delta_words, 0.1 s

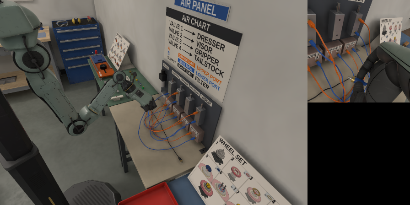R -23 696 865, 21 96 20, 81 -5 -59, 0, tips 22 42 128, 25 67 130, 8 54 75, -14 52 68. Base. Camera 889, 0 60 80, 100 -1 0

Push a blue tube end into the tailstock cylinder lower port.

R right 45 near 11 tipnear 1 cw 8t501507497i501494497m500500500r500500500 B500500500
